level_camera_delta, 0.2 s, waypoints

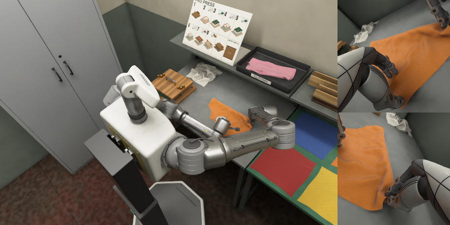R 364 1236 908, 0 100 0, -21 0 98, 0, tips 17 41 135, 27 52 135, 6 51 134, -11 46 60. L 175 1246 867, 0 100 3, -10 3 -100, 52, tips 13 -17 134, 26 -85 136, 7 -85 135, -11 -44 71. Base. Camera 2050, -10 76 64, 99 14 0

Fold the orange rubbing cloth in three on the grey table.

R500500500500500500500t502522492i496490496m500493496r500499501 L499506499500498500501t500501500i500500500m500500500r500500500 B500500500
